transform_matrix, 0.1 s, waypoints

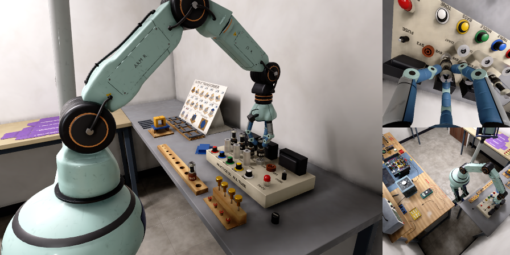R 546 29 145, 0 -1 -100, 10 100 -1, 23, tips 0 -19 146, 17 10 146, -17 10 146. Base. Camera -5 -586 493, 38 86 -33, 91 -42 -5
matrix: -0.995 0.099 -0.003 0.546 0.099 0.995 -0.007 0.029 0.002 -0.008 -1.000 0.145; gripper: 0.023; thumb: 0.000 -0.019 0.146; index: 0.017 0.010 0.146; middle: -0.017 0.010 0.146
base: 0.000 0.000 0.000

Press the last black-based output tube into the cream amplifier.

matrix: -0.995 0.099 -0.002 0.546 0.099 0.995 -0.007 0.030 0.001 -0.007 -1.000 0.138; gripper: 0.008; thumb: 0.000 -0.004 0.138; index: -0.003 -0.002 0.134; middle: 0.004 -0.002 0.134
